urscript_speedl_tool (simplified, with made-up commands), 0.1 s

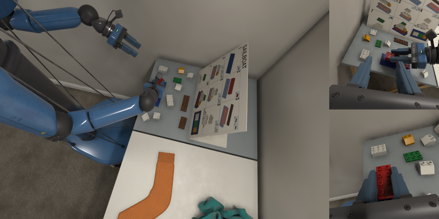R 5 694 464, 23 54 81, 96 0 -28, 30. L -106 562 552, 80 56 -22, -18 -12 -98, 50. Base. Camera 1512, 4 91 40, 100 -5 0

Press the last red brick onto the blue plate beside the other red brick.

right: speedl(in_tool([-0.046, 0.004, 0.026, 0.00, 0.00, 0.00]), a=5)
right: rq_move(255)
left: speedl(in_tool([0.000, 0.000, 0.000, 0.00, 0.00, 0.00]), a=5)
left: rq_move(120)
set_base([0.000, 0.000, 0.00])
